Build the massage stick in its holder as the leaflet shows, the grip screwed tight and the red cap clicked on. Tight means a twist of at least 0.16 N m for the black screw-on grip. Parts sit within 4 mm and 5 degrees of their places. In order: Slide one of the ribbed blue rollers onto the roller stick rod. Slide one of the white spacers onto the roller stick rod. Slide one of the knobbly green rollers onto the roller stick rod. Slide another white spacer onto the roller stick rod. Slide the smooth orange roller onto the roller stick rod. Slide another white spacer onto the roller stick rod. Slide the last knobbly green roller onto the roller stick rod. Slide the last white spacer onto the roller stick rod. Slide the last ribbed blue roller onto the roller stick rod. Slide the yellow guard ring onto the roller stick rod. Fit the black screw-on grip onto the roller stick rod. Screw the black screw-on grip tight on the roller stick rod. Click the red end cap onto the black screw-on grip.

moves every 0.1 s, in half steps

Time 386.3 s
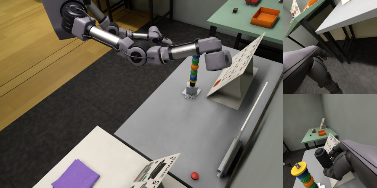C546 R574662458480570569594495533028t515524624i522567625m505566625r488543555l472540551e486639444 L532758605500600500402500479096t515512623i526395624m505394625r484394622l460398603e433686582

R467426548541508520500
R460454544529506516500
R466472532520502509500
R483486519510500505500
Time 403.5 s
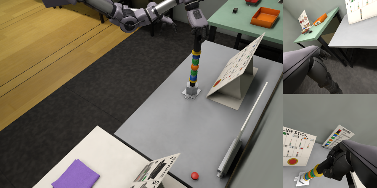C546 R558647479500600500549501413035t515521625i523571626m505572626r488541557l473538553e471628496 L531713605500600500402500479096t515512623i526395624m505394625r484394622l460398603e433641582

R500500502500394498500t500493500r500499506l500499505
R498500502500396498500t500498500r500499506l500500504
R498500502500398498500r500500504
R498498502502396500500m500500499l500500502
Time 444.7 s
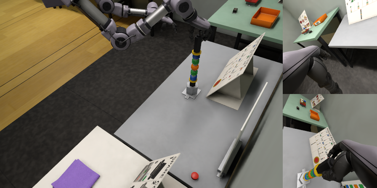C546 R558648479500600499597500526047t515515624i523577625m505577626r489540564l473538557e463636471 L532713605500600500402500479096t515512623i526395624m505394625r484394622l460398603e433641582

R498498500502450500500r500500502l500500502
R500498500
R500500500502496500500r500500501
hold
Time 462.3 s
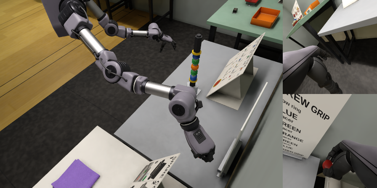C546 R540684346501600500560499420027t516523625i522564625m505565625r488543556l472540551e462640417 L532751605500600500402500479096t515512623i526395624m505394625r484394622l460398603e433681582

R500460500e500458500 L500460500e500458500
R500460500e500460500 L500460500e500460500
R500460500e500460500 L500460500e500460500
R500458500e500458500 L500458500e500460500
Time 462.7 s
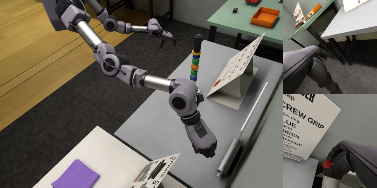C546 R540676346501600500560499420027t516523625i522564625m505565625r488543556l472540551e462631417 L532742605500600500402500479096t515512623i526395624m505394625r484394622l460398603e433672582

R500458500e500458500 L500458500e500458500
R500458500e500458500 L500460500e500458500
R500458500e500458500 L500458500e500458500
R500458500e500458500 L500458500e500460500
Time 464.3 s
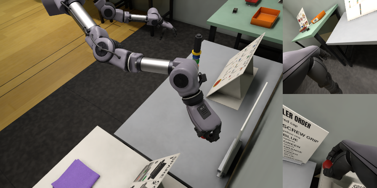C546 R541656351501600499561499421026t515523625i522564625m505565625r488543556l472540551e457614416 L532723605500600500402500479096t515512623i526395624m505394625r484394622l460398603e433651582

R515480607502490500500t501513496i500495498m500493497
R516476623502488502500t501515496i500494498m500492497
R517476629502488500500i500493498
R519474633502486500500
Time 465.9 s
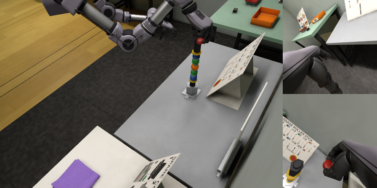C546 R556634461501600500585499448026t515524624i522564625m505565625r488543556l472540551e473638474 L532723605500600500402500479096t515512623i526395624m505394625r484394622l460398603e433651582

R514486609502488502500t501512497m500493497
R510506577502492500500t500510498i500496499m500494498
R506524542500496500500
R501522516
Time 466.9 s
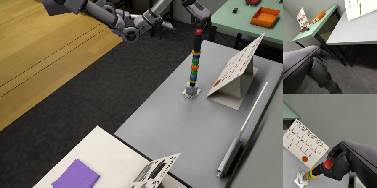C546 R558636478500600500588500453026t515523624i522564625m505565625r488543556l472540551e473637490 L532723605500600500402500479096t515512623i526395624m505394625r484394622l460398603e433651582

R502504500
R504508502
R502508502
R500508502
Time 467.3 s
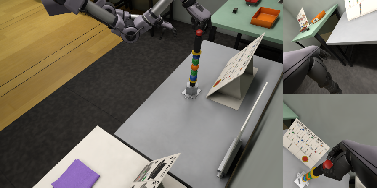C546 R559637479500600500588500453026t515523624i522564625m505565625r488543556l472540551e473638490 L532723605500600500402500479096t515512623i526395624m505394625r484394622l460398603e433651582

R500508500
R500508500t502511498
R500508500
R500508500
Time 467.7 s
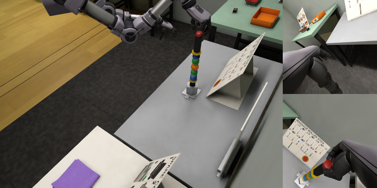C546 R559639479500600500588500453026t516523624i522564625m505565625r488543556l472540551e472639490 L532723605500600500402500479096t515512623i526395624m505394625r484394622l460398603e433651582

R500506500
hold
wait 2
R500502500t501516497i500493498m500491497
R500504500t501519495i499491497m500490495
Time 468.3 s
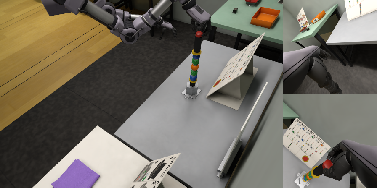C546 R559640479500600500588500453026t516523624i522564625m505565625r488543556l472540551e471639490 L532723605500600500402500479096t515512623i526395624m505394625r484394622l460398603e433651582

R500508500t501521495i499490497m500488495
R500508500
R500510500t501522494i499490497m500488496
R500512500t502525492i499489496m500487495
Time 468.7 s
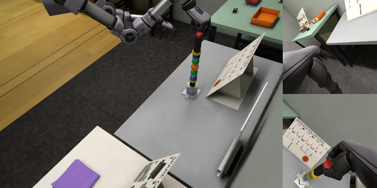C546 R559640479501600500588499453025t515523624i522563625m505564625r488543556l472540551e471639489 L532723605500600500402500479096t515512623i526395624m505394625r484394622l460398603e433651582

R498516500t502528491i499488496m500486494
R498518500t503530490i499487496
hold
R498514502
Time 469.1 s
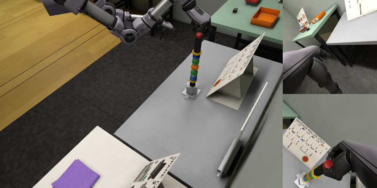C546 R559641479501600500588499453025t515523624i522562625m505563624r488543556l472540551e471640489 L532723605500600500402500479096t515512623i526395624m505394625r484394622l460398603e433651582

R498508502
R496502502
R498500500
R500500500
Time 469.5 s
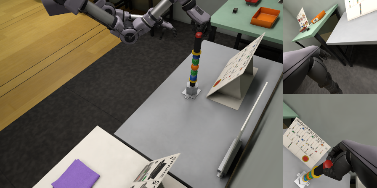C546 R559640479500600500588500453025t515524624i522563625m505564625r488543556l472540551e471639489 L532723605500600500402500479096t515512623i526395624m505394625r484394622l460398603e433651582

R500500500
Rt502522494i499491497m500489496
Rt502521494
hold
R500498500
R500496500
R500492500
R500490500t501523494
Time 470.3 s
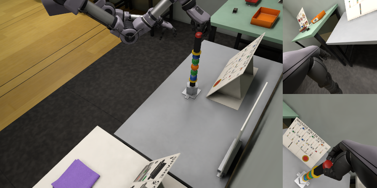C546 R559640479500600500588500453025t515523624i522563625m505564625r488543556l472540551e471639489 L531723605500600500402500479096t515512623i526395624m505394625r484394622l460398603e433651582

R502490500t502525493i499489497m500487495
R502492500t502528491i499488496m500486494
Rt503529491i499487496m500485494
Rt503529490
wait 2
R500502500t501515496i500493498m500492497
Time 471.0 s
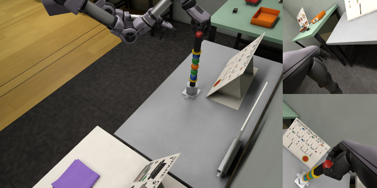C546 R559639479500600500588500453025t515524624i522563625m505564625r488543556l472540551e472639490 L531723605500600500402500479096t515512623i526395624m505394625r484394622l460398603e433651582

R500508500t500499500i500499500m500499500
Ri500501500m500501500
hold
R500502500t500501500i500501500m500501500
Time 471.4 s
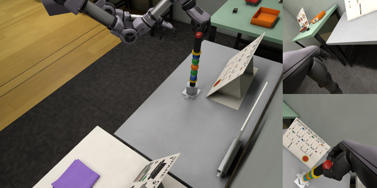C546 R559640479501600500588500453029t515521625i522565626m505566626r488543556l472540551e471639490 L532723605500600500402500479096t515512623i526395624m505394625r484394622l460398603e433651582

R500498500t500500499i500501500m500501500
R500476498t500496500i501506500m500505500
R498454492t500493499i501511499m500511499r500498505l500499504
R488446461t500491500i501512500m500512499r500497506
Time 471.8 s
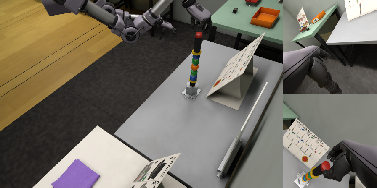C546 R559635478500600500588500453037t515518624i523570625m505571626r488542556l472540551e473637489 L532723605500600500402500479096t515512623i526395624m505394625r484394622l460398603e433651582

R476450427t500491500i501512500m500512500r500497507l500499504
R469464404t500491500i501511500m500510500r500499506l500499504
R469478400t500493500i501509500m500508500l500499504
R476488423t500496500l500499504
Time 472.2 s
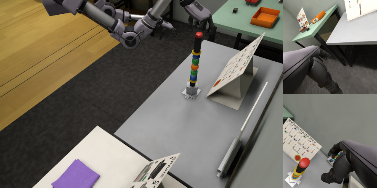C546 R553627460500600500588500453062t515508624i524584625m505585625r489540565l473539557e474637471 L532723605500600500402500479096t515512623i526395624m505394625r484394622l460398603e433651582

R483492445t500499500r500500501
R491496474r500500501l500499501
hold
hold
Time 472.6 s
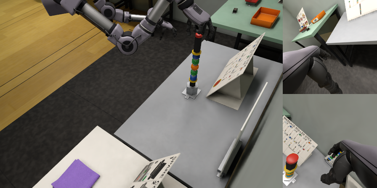C546 R550626452500600500588500453065t515507624i524587625m505587625r489540566l473538559e473636462 L532723605500600500402500479096t515512623i526395624m505394625r484394622l460398603e433651582

hold
hold
hold
hold
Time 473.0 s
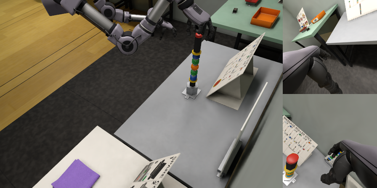C546 R550626453500600500588500453065t515507624i524587625m505587625r489540566l473537559e473636462 L532723605500600500402500479096t515512623i526395624m505394625r484394622l460398603e433651582

hold
hold
hold
hold
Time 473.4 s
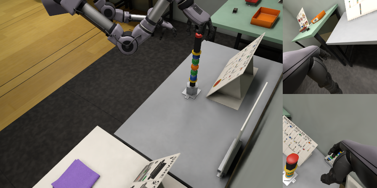C546 R551626453500600500588500453065t515507624i524587625m505587625r489540566l473537559e473636462 L532723605500600500402500479096t515512623i526395624m505394625r484394622l460398603e433651582

done
